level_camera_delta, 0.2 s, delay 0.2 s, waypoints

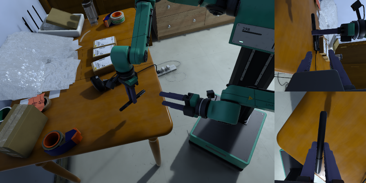R -125 622 459, -1 99 -12, -70 8 71, 14. L 10 575 411, -82 24 51, -14 -96 23, 38. Camera 729, -13 77 62, 99 17 0

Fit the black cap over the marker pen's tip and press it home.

R480532519506533498486 L504498497501500501500
